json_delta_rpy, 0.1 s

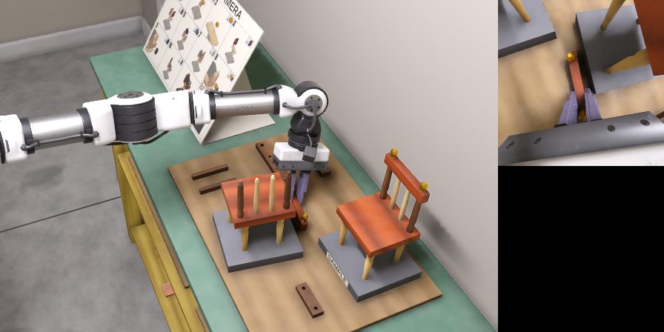R 891 -133 33, -26 -31 -91, -96 20 21, 15. Base. Camera 397 -911 1020, 32 64 -70, 91 -42 2

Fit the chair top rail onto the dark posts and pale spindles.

{"arm": {"position": {"x": 0.1, "y": 0.1, "z": 4.4}, "rotation": {"roll": 0.0, "pitch": 0.0, "yaw": 0.5}, "grip": 0.00}}
